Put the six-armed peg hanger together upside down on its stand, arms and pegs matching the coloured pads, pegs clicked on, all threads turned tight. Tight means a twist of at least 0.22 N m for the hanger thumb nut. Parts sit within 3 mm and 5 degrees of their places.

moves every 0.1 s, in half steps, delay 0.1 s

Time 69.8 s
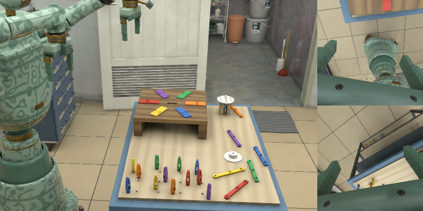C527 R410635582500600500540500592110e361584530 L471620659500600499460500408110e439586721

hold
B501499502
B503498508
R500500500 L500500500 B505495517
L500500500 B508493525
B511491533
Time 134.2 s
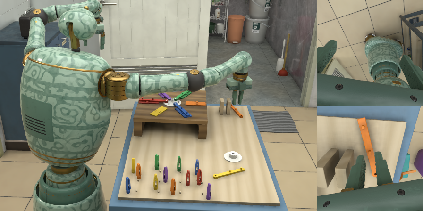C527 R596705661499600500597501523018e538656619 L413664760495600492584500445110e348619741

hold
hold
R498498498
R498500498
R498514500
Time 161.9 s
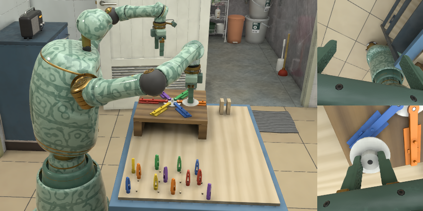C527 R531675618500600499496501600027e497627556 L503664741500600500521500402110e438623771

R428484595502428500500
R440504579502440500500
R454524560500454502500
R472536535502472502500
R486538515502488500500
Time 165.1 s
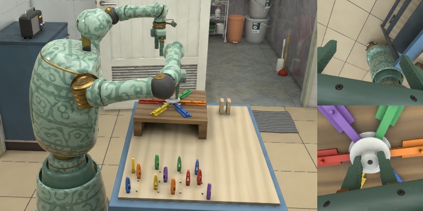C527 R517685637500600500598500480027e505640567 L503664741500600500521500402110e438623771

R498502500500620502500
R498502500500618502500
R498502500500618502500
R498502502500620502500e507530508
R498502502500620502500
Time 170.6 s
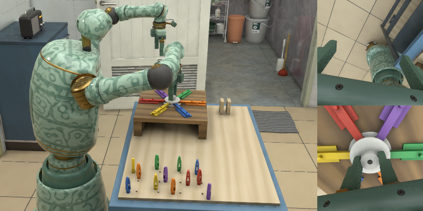C527 R517685637499600500559500581028e502630567 L503664741500600500521500402110e438623771

R498500500498618502500
R498500500498620502500
R500500500498620500500
R500500500500618500500
R498500500500618500500
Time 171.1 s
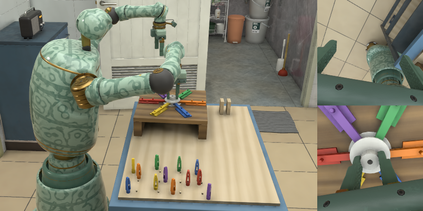C527 R517685637499600500599501483028e504635567 L503664741500600500521500402110e438623771

R498500500498620500500
R498500502498618500500
R498500502500618500500
R498500500500618500500
R500500500500618502500
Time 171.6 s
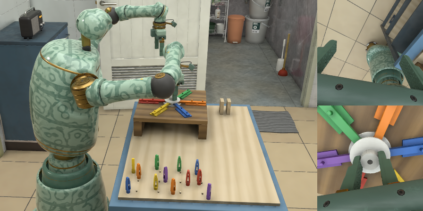C527 R517685637500600500529500404028e505639567 L503664741500600500521500402110e438623771

R500500500500618502500
R500500500500620500500e507530504
R498500500498620500500
R498500500498618500500
R498500500500618500500
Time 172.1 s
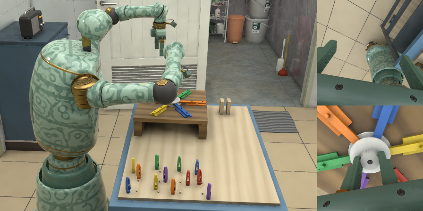C527 R517685637499600500427499432028e506646568 L503664741500600500521500402110e438623771

R498500500500618500500
R498500500498618502500
R500500500498618502500
R498500500500612500500
R498500500500570500500
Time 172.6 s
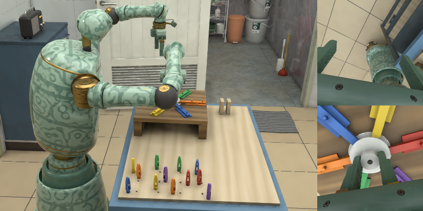C527 R517685637500600500406500533028e507652570 L503664741500600500521500402110e438623771

R498500500500518500512
R498500500502454500500
R498500500502406500500e497486495
R500498500500384500500
R500498500500380500500
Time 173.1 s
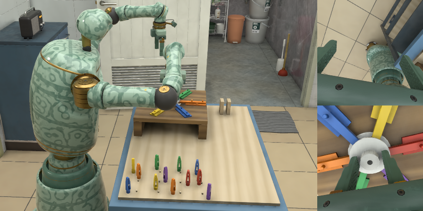C527 R517685637499600500401499487040e507650569 L503664741500600500521500402110e438623771

R500498500502382500500
R498498500502382500500
R498498498502382500500
R498498500502382500500
R500498500502382498500
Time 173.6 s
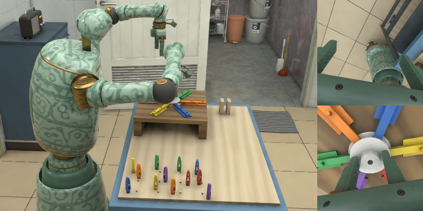C527 R517685637498600500468500405040e506643568 L503664741500600500521500402110e438623771

R500500500502382498500
R498498500500380500500
R498498500500380500500
R498498500502382500500
R500498498502382500500
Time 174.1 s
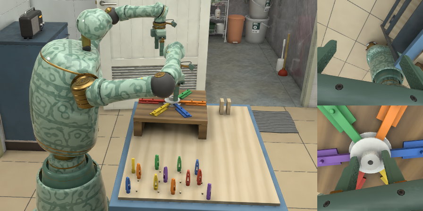C527 R517685638499600500570501429040e504637567 L503664741500600500521500402110e438623771

R500500498502382498500
R498500500502380500500
R498498500502380500500
R500498500502382500500
R500498500502382500500
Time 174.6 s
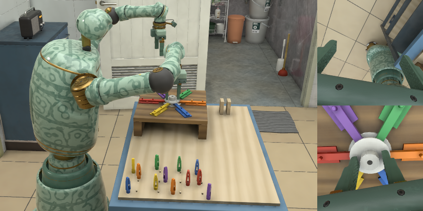C527 R517685637499600500595501531040e503632567 L503664741500600500521500402110e438623771

R498498500500380500500
R498498500500380498500
R498498500502382500500
R498500500502382500500
R500500500502382500500
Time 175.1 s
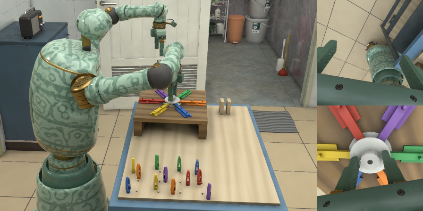C527 R517685637499600500514500599040e502629567 L503664741500600500521500402110e438623771

R500498500500382500500
R498498500500388500500
R498498500500430500500
R498500500500474500500
R500500500
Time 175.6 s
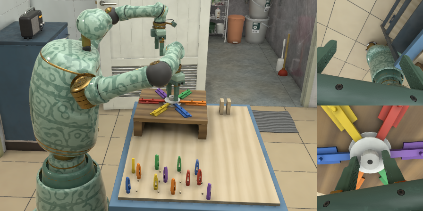C527 R517685638499600500442500581040e501627568 L503664741500600500521500402110e438623771

hold
R498498500500510500460
R498498500500550500500
R498498498500594500500
R500498498500614500500
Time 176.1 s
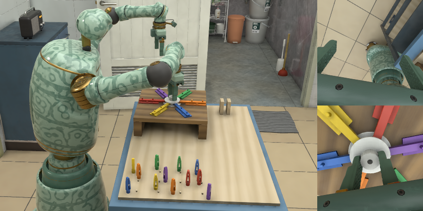C527 R517685638499600500474500597029e501628567 L503664741500600500521500402110e438623771

R498498500498618500500
R498500500498620500500
R498500500498620500500
R498500500500618500500e507522497
R498500500500618500500
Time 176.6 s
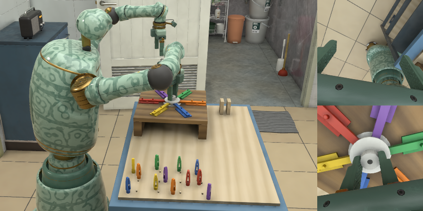C527 R517685637499600500575501566029e502631567 L503664741500600500521500402110e438623771

R498500500500620500500
R500500500498620502500
R500500500498618502500
R498500500500618500500
R498500502500618500500
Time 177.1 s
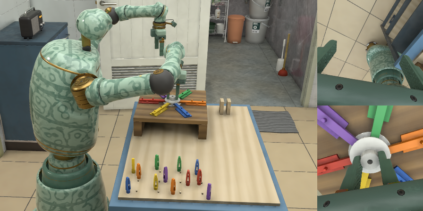C527 R517685637499600500593501462029e504636567 L503664741500600500521500402110e438623771

R498500502500620500500
R500500502498620502500
R500500500500618502500
R500500500500618500500
R500500500498618500500
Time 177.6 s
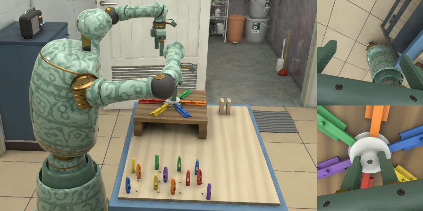C527 R517685637499600500507500400029e505640567 L503664741500600500521500402110e438623771

R500500500498620500500
R500500500500618500500e507532506
R500500500500618500500
R500500500500618500500
R498500500498620500500
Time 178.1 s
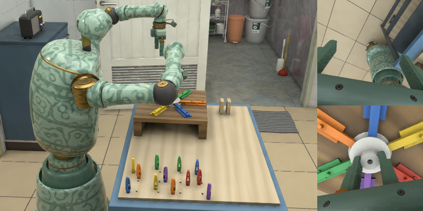C527 R517685637499600500414499449029e506647568 L503664741500600500521500402110e438623771

R498500500498620500500
R498500500500618500500
R498500500500610500500
R498500500500570502500
R498500500500518502511
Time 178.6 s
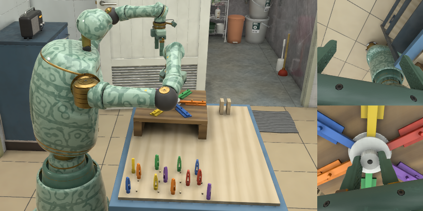C527 R517685637499600500409499542029e507653570 L503664741500600500521500402110e438623771

R498500500500458500500
R498500500502410500500
R500498500502390500500
R500498500502390498500
R500498500502390498500
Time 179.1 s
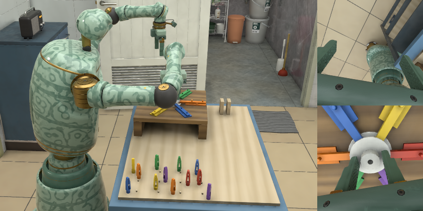C527 R517686638499600500405499470040e507648569 L503664741500600500521500402110e438623771

R498498500502390500500
R498498500500388500500
R500498500500388498500
R500498500502390500500
R498500498502390500500
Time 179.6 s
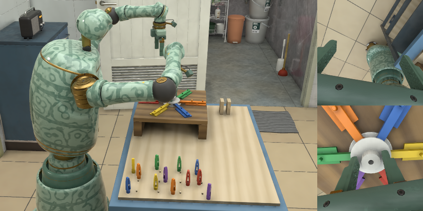C527 R517685638499600500477500403040e505641568 L503664741500600500521500402110e438623771

R498500498502388500500
R498498500502388500500
R500498500502390498500
R500498500502398498500
R498498500500436500500
